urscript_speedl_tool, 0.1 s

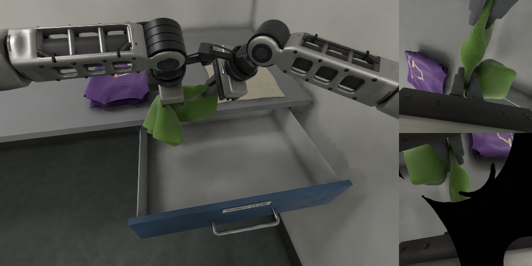R 19 314 426, -49 78 39, -16 -53 84, 8. L -75 314 407, -10 85 51, 17 52 -84, 8. Base. Head 0 49. Camera 1247, 0 75 66, 100 0 0

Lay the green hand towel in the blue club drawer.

speedl(in_tool([-0.026, -0.044, 0.059, 0.00, 0.00, 0.00]), a=5) # right
rq_move(243) # right
speedl(in_tool([0.000, 0.042, 0.069, 0.00, 0.00, 0.00]), a=5) # left
rq_move(253) # left
set_base([0.000, 0.000, 0.00])
set_head([0.00, 0.00])
